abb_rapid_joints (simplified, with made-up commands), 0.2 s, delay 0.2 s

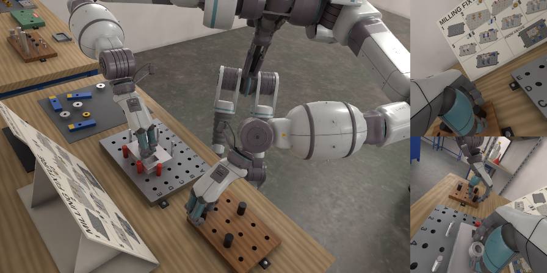R joints -41 77 45 134 71 -42 9, 462 -371 79, -1 8 -100, 88 47 3, 35, tips 22 29 153, 34 84 154, 9 85 154. L joints 102 21 -99 105 44 -56 58, 657 -174 46, 2 -3 -100, -77 64 -4, 29, tips 22 -33 153, 34 -83 154, 9 -83 155. Torso joints 482. Camera 1188 -231 755, -76 4 -64, -4 99 12
T_ROB_R: MoveAbsJ [-41.0,77.3,45.4,134.4,70.8,-41.9,9.3], v10, fine, tool0;
T_ROB_R: g_MoveTo 34.9;
T_ROB_R: Set_thumb [21.6,28.9,153.2];
T_ROB_R: Set_index [33.7,83.8,154.5];
T_ROB_R: Set_middle [8.9,84.6,154.2];
T_ROB_L: MoveAbsJ [101.8,21.4,-98.7,105.0,44.0,-55.6,58.4], v10, fine, tool0;
T_ROB_L: g_MoveTo 29.0;
T_ROB_L: Set_thumb [21.7,-33.4,152.9];
T_ROB_L: Set_index [33.7,-83.0,154.3];
T_ROB_L: Set_middle [8.9,-82.7,154.5];
Set_torso [482.5];

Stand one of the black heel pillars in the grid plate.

T_ROB_R: MoveAbsJ [-41.1,77.2,45.4,134.4,70.7,-41.8,9.2], v10, fine, tool0;
T_ROB_R: g_MoveTo 47.9;
T_ROB_R: Set_thumb [21.6,21.9,153.2];
T_ROB_R: Set_index [33.7,89.6,154.5];
T_ROB_R: Set_middle [8.9,90.4,154.2];
T_ROB_L: MoveAbsJ [101.8,21.3,-98.7,104.9,44.1,-55.5,58.4], v10, fine, tool0;
T_ROB_L: g_MoveTo 19.4;
T_ROB_L: Set_thumb [21.6,-38.4,152.9];
T_ROB_L: Set_index [33.8,-79.0,154.3];
T_ROB_L: Set_middle [8.9,-77.7,154.5];
